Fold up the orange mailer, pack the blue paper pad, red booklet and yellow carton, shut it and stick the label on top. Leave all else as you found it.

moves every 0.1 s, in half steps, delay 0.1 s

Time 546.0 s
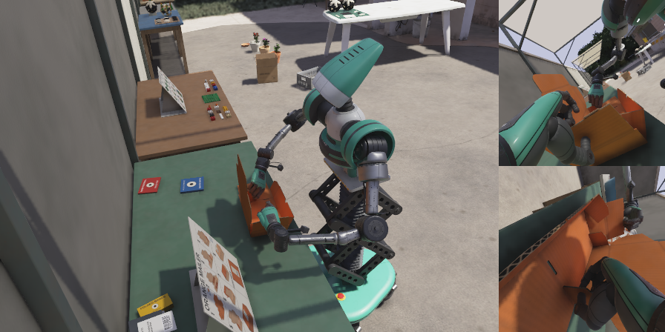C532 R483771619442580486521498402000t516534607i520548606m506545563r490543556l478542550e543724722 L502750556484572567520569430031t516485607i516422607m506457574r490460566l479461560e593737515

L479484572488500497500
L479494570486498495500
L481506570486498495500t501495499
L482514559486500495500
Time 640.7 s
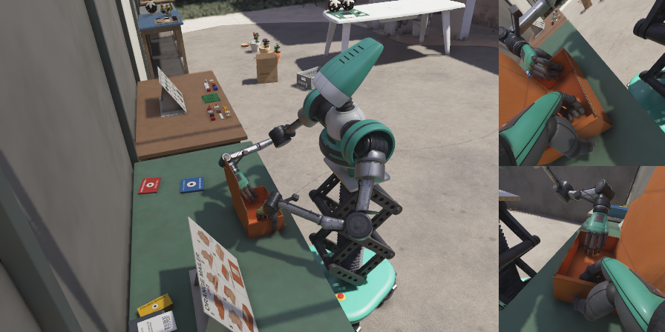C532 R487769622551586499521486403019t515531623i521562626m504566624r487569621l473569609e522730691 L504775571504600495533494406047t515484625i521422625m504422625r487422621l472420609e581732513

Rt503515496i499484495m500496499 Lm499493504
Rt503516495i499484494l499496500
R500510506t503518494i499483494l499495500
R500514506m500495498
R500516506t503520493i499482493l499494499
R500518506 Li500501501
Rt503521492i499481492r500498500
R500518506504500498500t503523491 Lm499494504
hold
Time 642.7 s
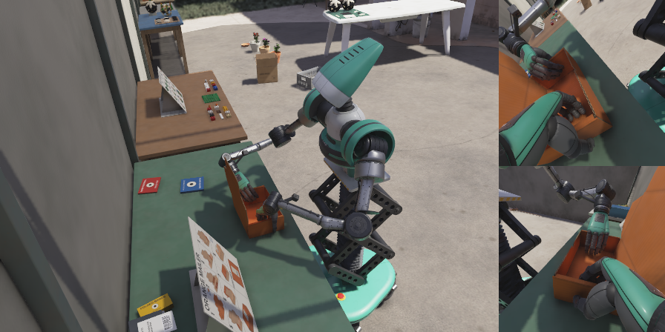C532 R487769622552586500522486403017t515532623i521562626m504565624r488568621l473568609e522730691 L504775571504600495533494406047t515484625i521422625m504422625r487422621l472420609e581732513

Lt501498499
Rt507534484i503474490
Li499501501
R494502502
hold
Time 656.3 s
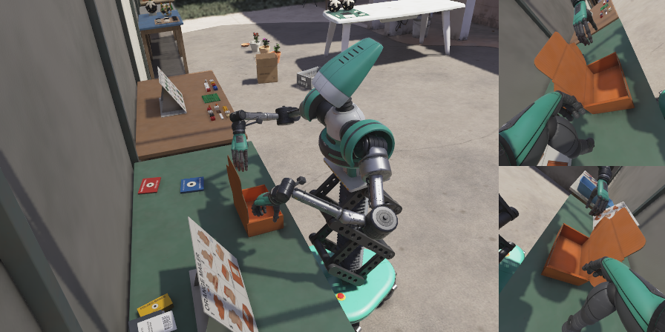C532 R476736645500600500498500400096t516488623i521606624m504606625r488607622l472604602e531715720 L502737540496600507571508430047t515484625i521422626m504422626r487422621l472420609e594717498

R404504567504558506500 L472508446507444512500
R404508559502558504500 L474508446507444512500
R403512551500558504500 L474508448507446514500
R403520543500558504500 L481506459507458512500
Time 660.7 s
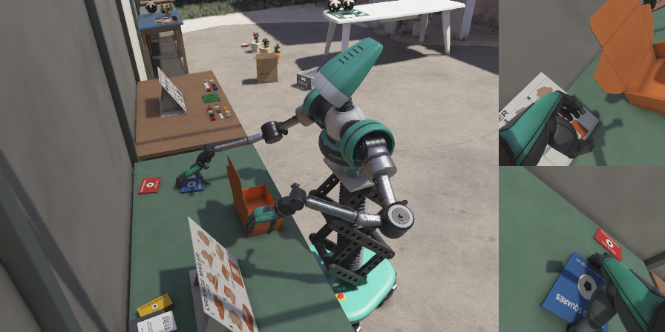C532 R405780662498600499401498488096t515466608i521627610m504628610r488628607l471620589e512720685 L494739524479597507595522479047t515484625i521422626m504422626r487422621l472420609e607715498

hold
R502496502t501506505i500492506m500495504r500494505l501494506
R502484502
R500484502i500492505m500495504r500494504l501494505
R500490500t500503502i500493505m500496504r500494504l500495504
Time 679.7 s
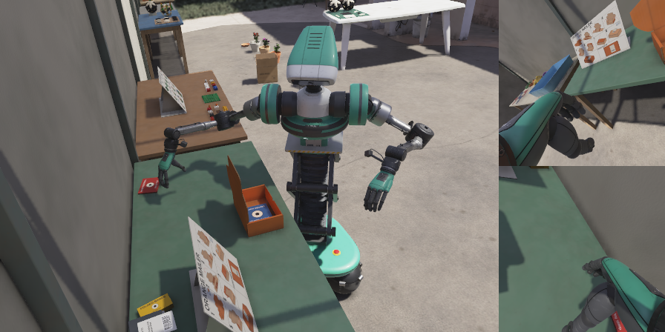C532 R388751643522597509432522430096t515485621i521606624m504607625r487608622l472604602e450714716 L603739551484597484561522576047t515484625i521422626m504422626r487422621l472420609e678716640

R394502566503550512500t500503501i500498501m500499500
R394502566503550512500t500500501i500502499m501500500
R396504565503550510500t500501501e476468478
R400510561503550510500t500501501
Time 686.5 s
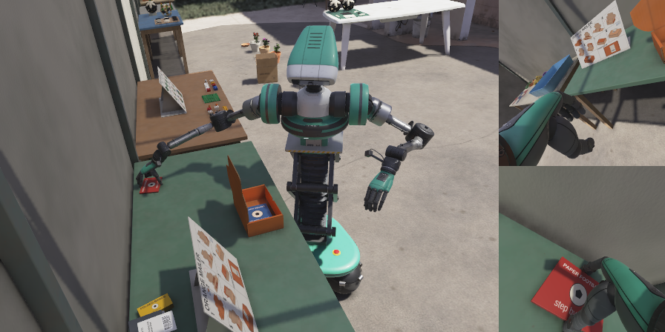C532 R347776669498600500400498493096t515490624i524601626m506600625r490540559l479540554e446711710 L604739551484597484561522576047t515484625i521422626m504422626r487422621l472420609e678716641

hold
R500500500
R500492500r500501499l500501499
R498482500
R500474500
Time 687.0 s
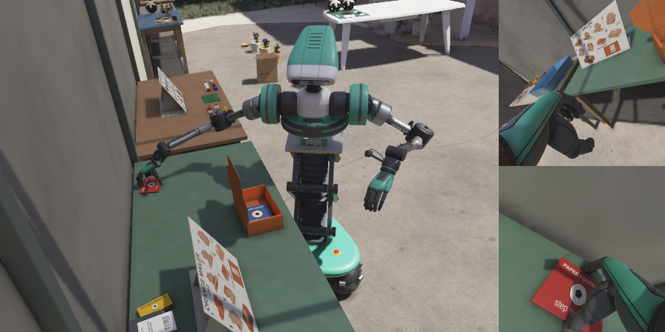C532 R347775669498600500400498493096t515490624i524601626m506600625r490541557l478541552e446711711 L603739551484597484561522576047t515484625i521422626m504422626r487422621l472420609e678716641

R500460500t500521503r499501499l500501499
R500444500
R514432497500494498500
R538424495500482498500
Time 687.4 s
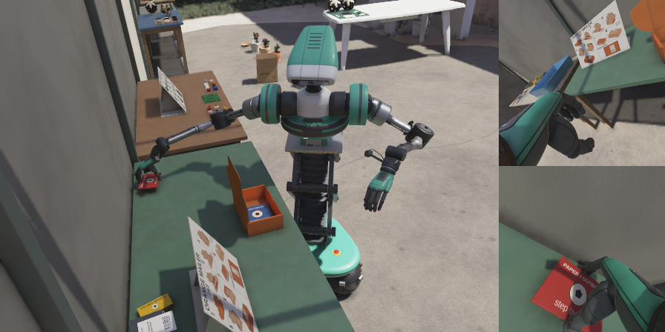C532 R347767669498600500400498493096t515491624i524601626m506601625r490542556l478542551e446709713 L603739551484597484561522576047t515484625i521422626m504422626r487422621l472420609e678716641

R566424495500468496500
R590432494498456494500
R604442493498448494500e548516561
R608446490498446494500e546510555
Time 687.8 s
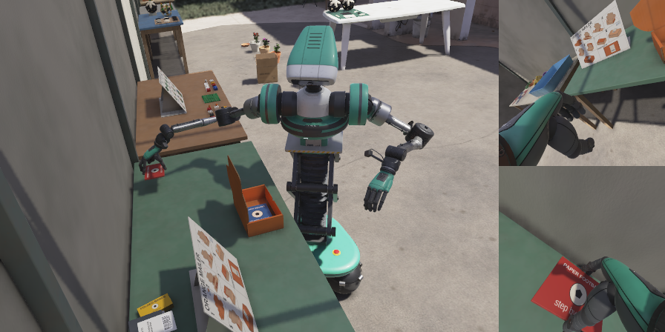C532 R360752667500600499404500472096t515491624i524601626m506601625r490542556l478542551e453711723 L603739551484597484561522576047t515484625i521422626m504422626r487422621l472420609e678716641

R609450488499446492500e543508545
R611454488499444492500e539508535
R613456488497444492500e536506532
R615462488497444492500
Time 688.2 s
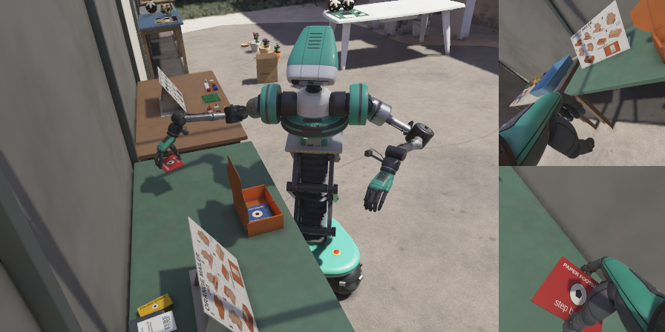C532 R384741665504600499423503437096t515491624i524601626m506601625r490542556l478542551e463713734 L603739551484597484561522576047t515484625i521422626m504422626r487422621l472420609e678715640

R615466488497442492500
R615468486497442490500
R615472486499444490500
R615478486499444492500
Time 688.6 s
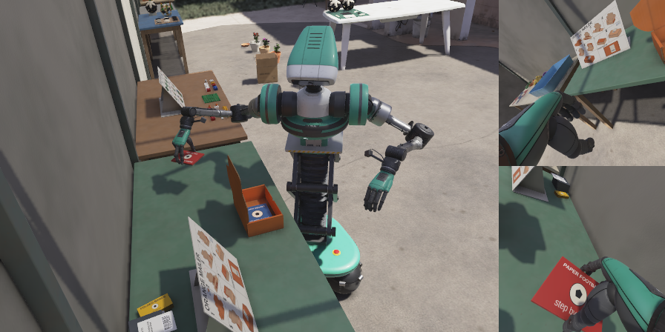C532 R409733663508600501455504411096t515491624i524601626m506601625r490542556l478542551e470715738 L604739551484597484561522576047t515484625i521422626m504422626r487422621l472420609e678716640

R615482486497442492500e517504509
R615482486497442490500
R589486490497456492500i500491502r500501500
R544494495500478496500
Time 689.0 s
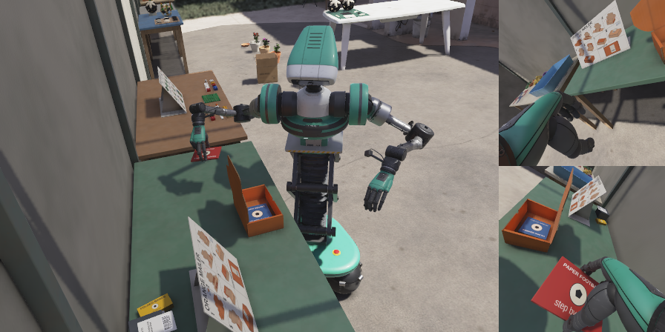C532 R433729660511599505496505400096t515491624i524601626m506601625r490542556l478542551e473716740 L604739551484597484561522576047t515484625i521422626m504422626r487422621l472420609e678715640

R512500497
hold
hold
R500498500498500498500 B502502496
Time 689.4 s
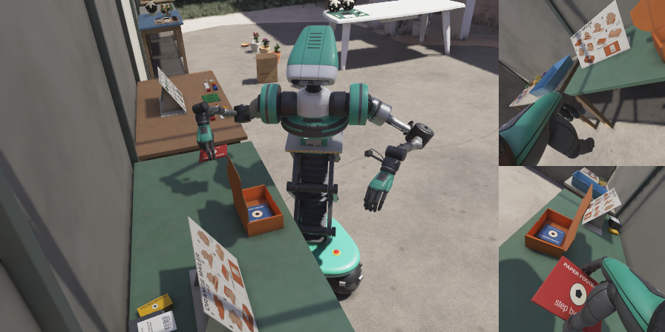C532 R439728659512599506505505400096t515491624i524601626m506601625r490543556l478542551e474717740 L603739551484597484561522576047t515484625i521422626m504422626r487422621l472420609e678716641

B507509484
B514518467
B521525451
B526530440
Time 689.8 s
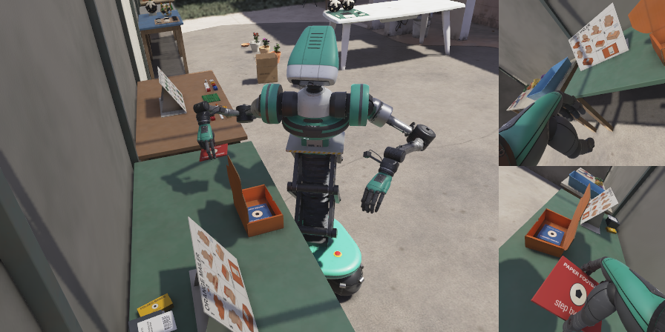C532 R440729663514599504501504400096t515491624i524601626m506601625r490543556l478542551e479717741 L599738547484597484565522573047t515484625i521422626m504422626r487422621l472420609e679716632

B529533435
B528533435
B526530440
B521525450
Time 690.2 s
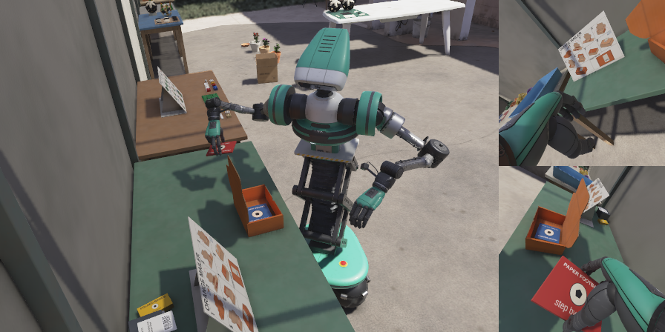C532 R449728670514599502482504402096t515491624i524601626m506601625r490543556l478542551e502717741 L584739527481597488577522559047t515484625i521422626m504422626r487422621l472420609e677716596

B515518464
R498502504 B507509482
B503506490
B503511482
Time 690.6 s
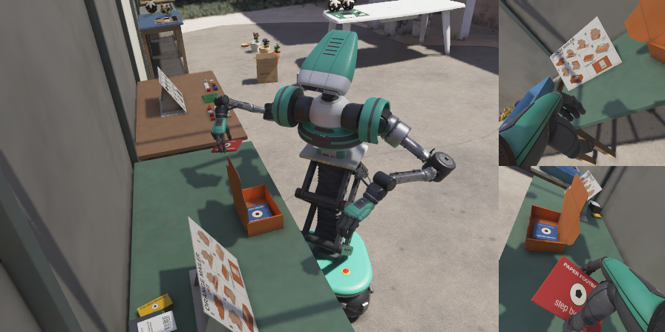C532 R455728674514599500471504404096t515491624i524601626m506601625r490543556l478542551e515717739 L572740516480598491583522550047t515484625i521422626m504422626r487422621l472420609e673716576

B507522464
B511532449
B514539439
B515542434
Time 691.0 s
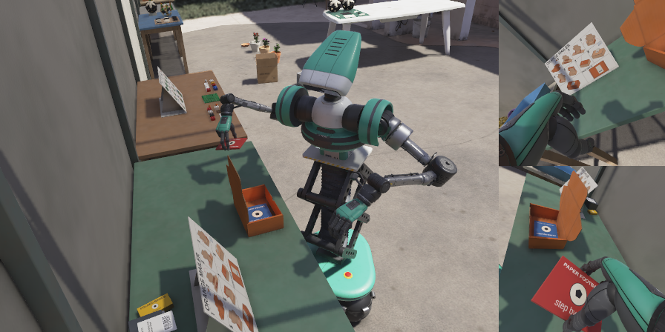C532 R462729682514599498462504408096t515491624i524601626m506601625r490543556l478542551e529717739 L564738513479597492588522542047t515484625i521422626m504422626r487422621l472420609e670716561

B515541434
B514536440
B511529451
B507521466
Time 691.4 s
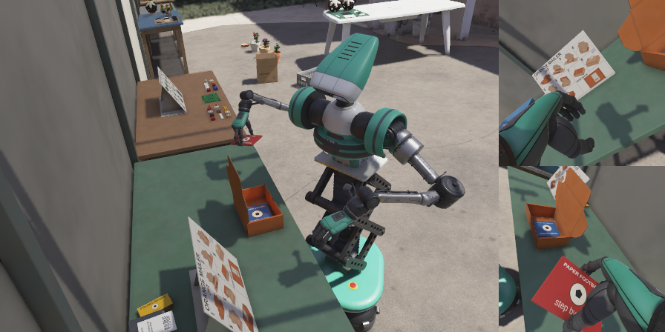C532 R481728688513599496445504417096t515491624i524601626m506601625r490543556l478542551e556717732 L548739503478597497594522525047t515484625i521422626m504422626r487422621l472420609e661716531

B504511483
hold
hold
hold
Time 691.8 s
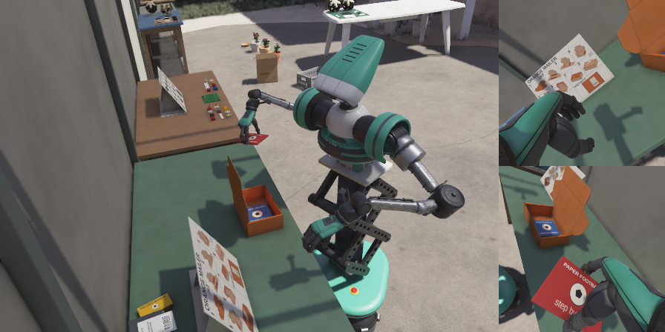C532 R487728689513599495440504420096t515491624i524601626m506601625r490543556l478542551e565717729 L542739500478597498596522518047t515484625i521422626m504422626r487422621l472420609e656716521

hold
hold
hold
hold
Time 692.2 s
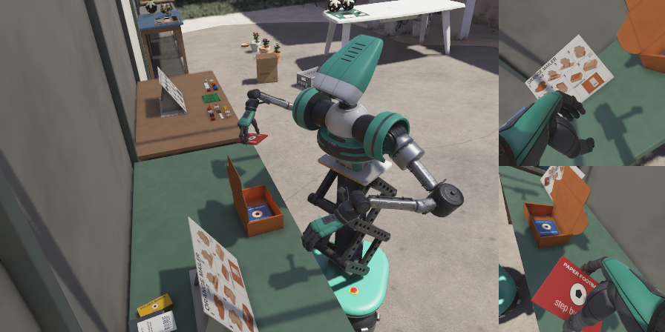C532 R486728690513599495440504420096t515491624i524601626m506601625r490543556l478542551e565717729 L542739501478597498596522518047t515484625i521422626m504422626r487422621l472420609e656716521

hold
R509512461486482505500t500519503i499490502m499489500
R520522418475464510500
R525528398471458512500
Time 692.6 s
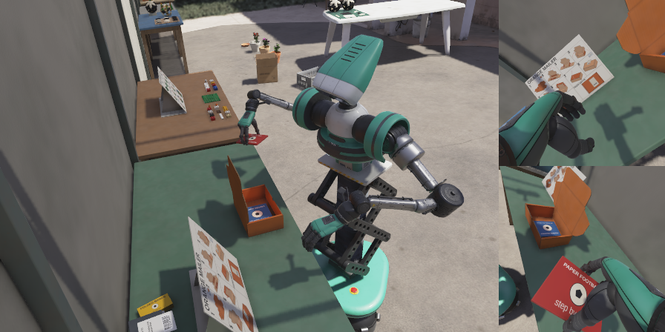C532 R487729687512599492444500417096t515491624i524601626m506601625r490543556l478542551e565719728 L542739501478597498596522518047t515484625i521422626m504422626r487422621l472420609e656715521

R523528396471458512500
R520530392475458512500
R518530390479460512500e473520486
R514528389483462509500e459512493
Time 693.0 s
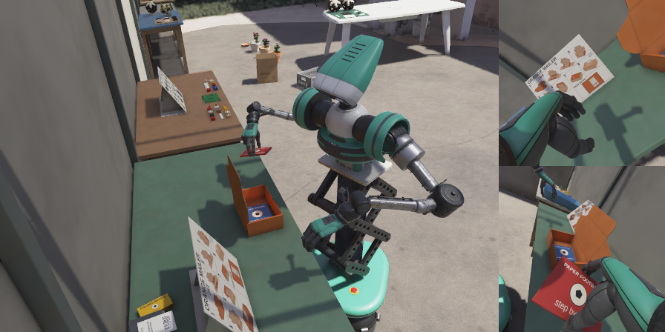C532 R492736664509597476473479406096t515490624i524601626m506600625r490543556l478542551e564726723 L542739501478597498596522518047t515484625i521422626m504422626r487422621l472420609e656716521

R510526387489464509500
R508526383495466510500
R506526383499470512500
R502524382505472512500
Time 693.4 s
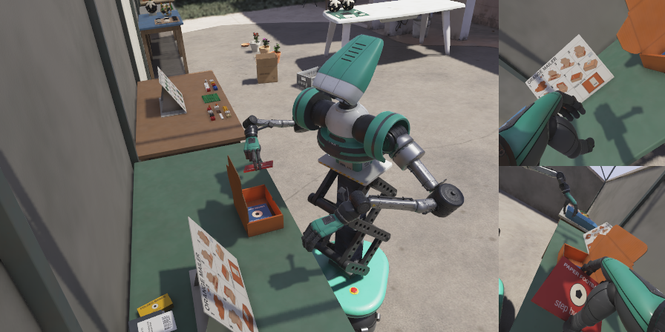C532 R494742640510595470501470405096t515490624i524601626m506600625r490543556l478542551e551728722 L542739501478597498596522518047t515484625i521422626m504422626r487422621l472420609e656715521

R498522382509474511500
R496520392513480511500
R495518404515486511500
R492516412517490511500e407496430
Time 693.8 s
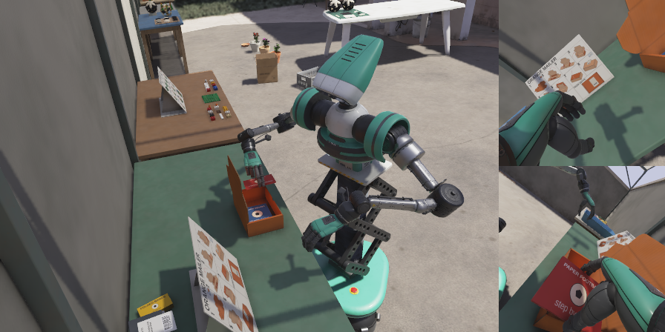C532 R494747616508597479521478405096t515490624i524601626m506600625r490543556l478542551e526723717 L542739501478597498596522518047t515484625i521422626m504422626r487422621l472420609e657715521

R490514414521490511500e433540396
R492514410523492508500t499520503i500490502m500490500e447552375
R493508430517494509500e463528404
R498502468508498505500
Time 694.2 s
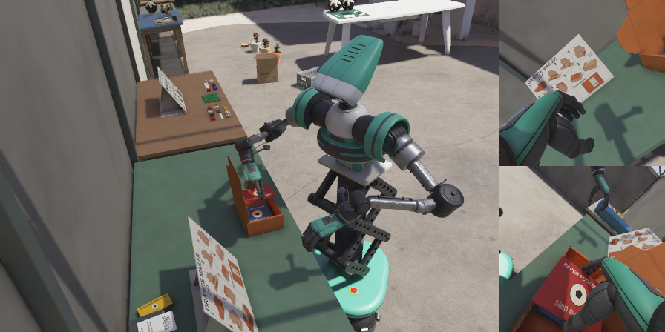C532 R492751598503600495530495405095t515490624i524601626m506600625r490543556l478542551e509728697 L542739501478597498596522518047t515484625i521422626m504422626r487422621l472420609e656716521

R500498496
hold
R500498502498500500500
hold
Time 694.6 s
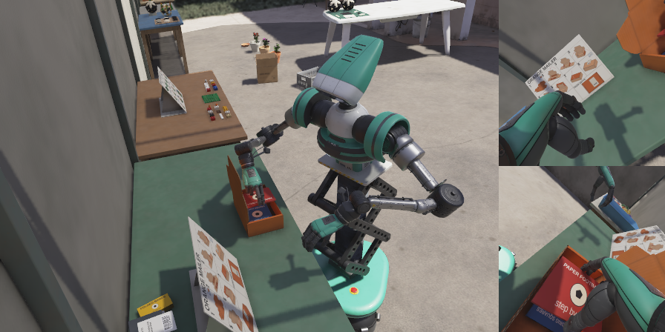C532 R492751594500600499531499405095t514490623i524600626m506600625r490543556l478542551e507729691 L542739501478597498596522518047t515484625i521422626m504422626r487422621l472420609e656716521

R498504498
R494516498
R492530499
R494548498
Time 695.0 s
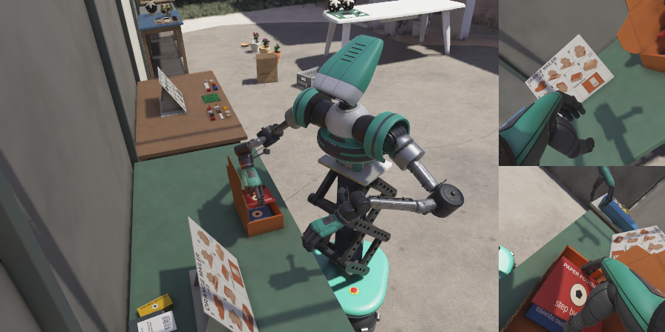C532 R491753594500600499531498405095t514490623i524600626m506600625r490543556l478542551e507729691 L542739501478597498596522518047t515484625i521422626m504422626r487422621l472420609e657716521

R496562498
R498566500
R500560500
R502546500
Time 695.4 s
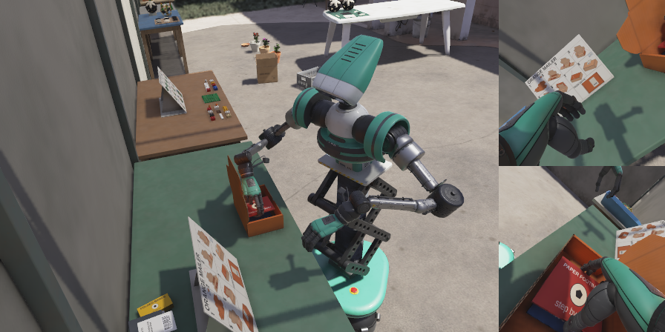C532 R490765593501600498531498405095t514490623i524600626m506600625r490543556l478542551e510732692 L542739501478597498596522518047t515484625i521422626m504422626r487422621l472420609e656716521

R500530500t501520503
R500514502
hold
hold
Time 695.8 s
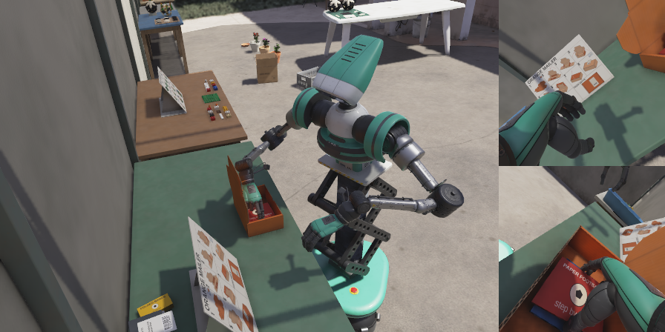C532 R490772593501600498531498405096t514490623i524600626m506600625r490543556l478542551e512734692 L542739501478597498596522518047t515484625i521422626m504422626r487422621l472420609e656716521

Rt501519503m500491500
Rt501509502i500496501m500495500
R500498500t500499500i500501500m500500501
R500490502m500501500
R500482504t500499500i500501500m500502500
R495478514t500499500i500502500m500502500
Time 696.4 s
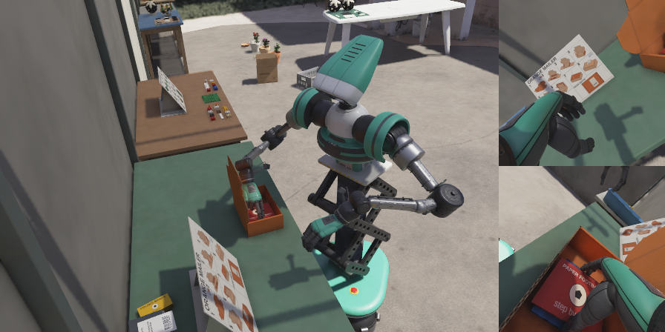C532 R490771594501600498531498405096t514488623i524602626m506601625r490543556l478542551e512733692 L542739501478597498596522518047t515484625i521422626m504422626r487422621l472420609e656716521

R492480525t500497499i500503499m500505500r500499502l500499502
R490486535t501498499i500503499r501497504
R489494541t501500500m500503500r500498506l501498505
R487498549i500502499r500499504l501497504
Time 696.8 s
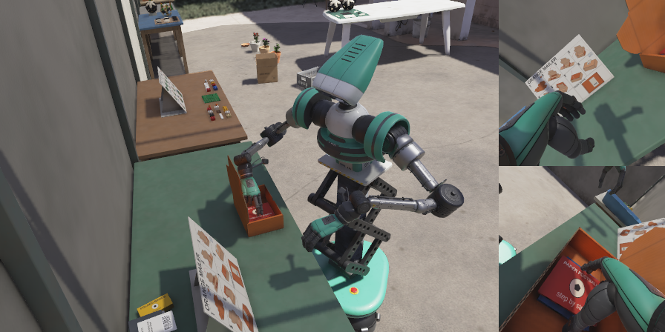C532 R488768600501600498531498405096t515486622i524604625m506606625r490541559l478541553e512731697 L542739501478597498596522518047t515484625i521422626m504422626r487422621l472420609e656716521

R486498553r500500502l501498505
R482498561r500500502l500499504
R481500570t500499500i500503499r500500502
R481500574r500500502
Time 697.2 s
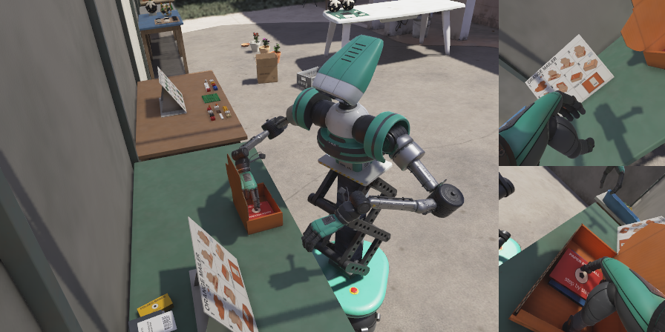C532 R485767612501600498531498405096t515489623i524602626m506607625r490540563l478539558e514725706 L542739501478597498596522518047t515484625i521422626m504422626r487422621l472420609e657716521

R481500574t500498499r500500502
R479502574t500497499r500500502l501500500
R479502574e528480534
R481500574e532490528
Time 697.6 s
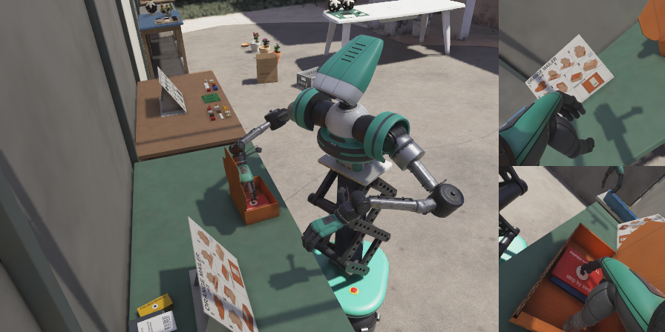C532 R481768627501600498531498405096t515489623i524604625m506607625r490540565l479539559e518718717 L542739501478597498596522518047t515484625i521422626m504422626r487422621l472420609e657716521

R483500573502500500500t500497499
R481502574
R481500570
R486500555t501498499
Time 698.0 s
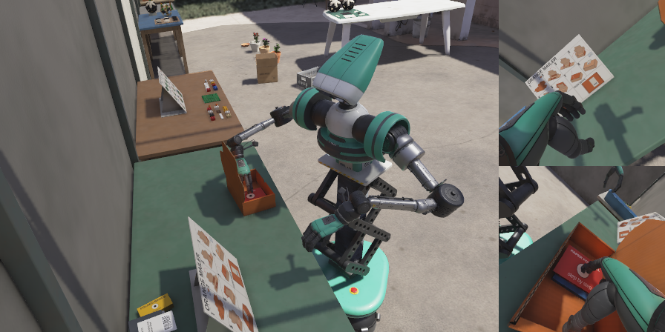C532 R477768643501600498531498405096t515488623i524604625m506607625r490540566l479539559e526716722 L542739501478597498596522518047t515484625i521422626m504422626r487422621l472420609e657715521

R491500539
R494500523
hold
Rt500497499
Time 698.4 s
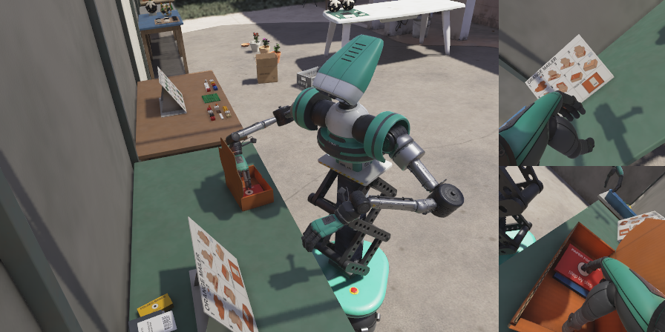C532 R475768650501600498531498405096t516488623i524604625m506607625r490540566l479539559e529717724 L542739501478597498596522518047t515484625i521422626m504422626r487422621l472420609e657715521

hold
R500494498t499505501i500497500m500497500
R503470490t499508502i500495501m500491501
R505442484t499509501i500496500m500494500
R503412488t500506501i500500499m500495500
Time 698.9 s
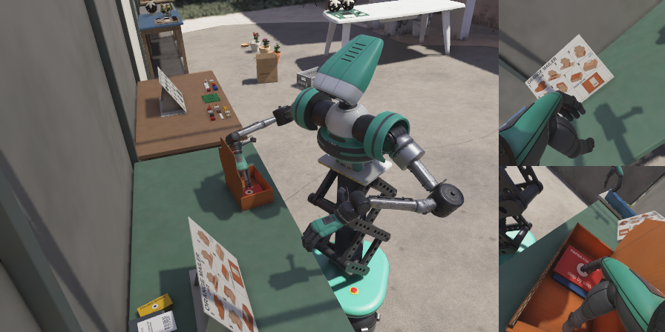C532 R475765649501600498531498405096t515491623i524599626m506603625r490540566l479539559e529716724 L542739501478597498596522518047t515484625i521422626m504422626r487422621l472420609e656715521

R500392496498500500500i500503498m500496499
R496384504492502499500i500504498m500496500
R493384511488504497500i500509497e490490501
R491384515488506497500t500500499e486486501
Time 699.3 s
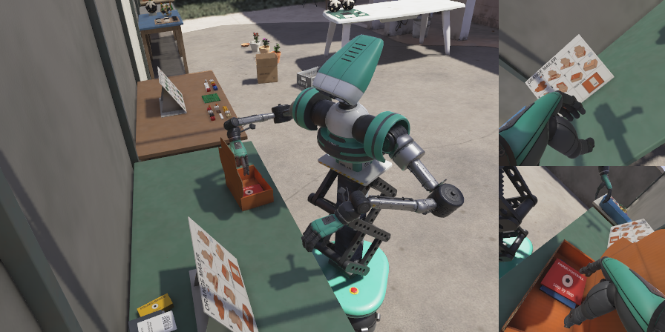C532 R475744648500600496531496405083t515498626i523595627m506597625r490540566l479539559e527714724 L542739501478597498596522518047t515484625i521422626m504422626r487422621l472420609e656715521

R491384517488506497500t500502501i500505499m500497501e482486497
R489384517486504497500t500515502i500496501m500491500r500500498l500501498e478484496
R489384517484504497500t500501500i501500499m500501500r500500501l500500501e474480494
R489386517484506497500m500503500r500500501l500500501e474474496
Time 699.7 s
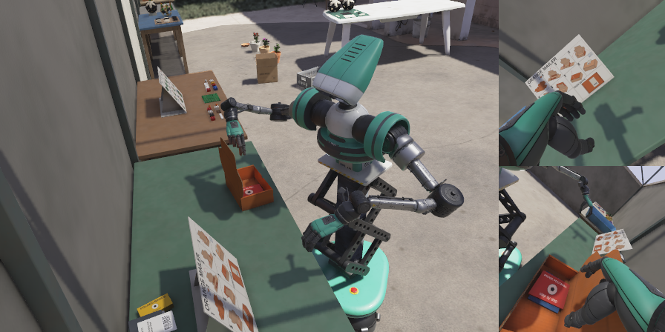C532 R473719651501599486527487405080t515501626i523599626m506592626r490540565l479539559e523711724 L542739501478597498596522518047t515484625i521422626m504422626r487422621l472420609e656715521

R489386519484506497500i501501498e474466498
R489386519484506497500t500496499i500498499
R489386519484506497500t500509501i499496501m500495500r500500499l500500499
R489386519482506497500t500499499i500498500m500500499r499500500l501500500
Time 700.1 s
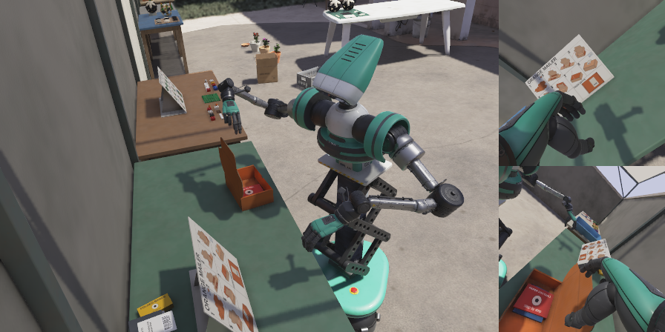C532 R471694655502597474522475406082t515499625i524597625m506595626r490540566l479539560e517704723 L542739501478597498596522518047t515484625i521422626m504422626r487422621l472420609e656715521

R487388521482506497500r499500500l501500500
R486388523480506497500t500495499m500503500r500500501
R486388525478508498500r501500500
R486390525476508496500
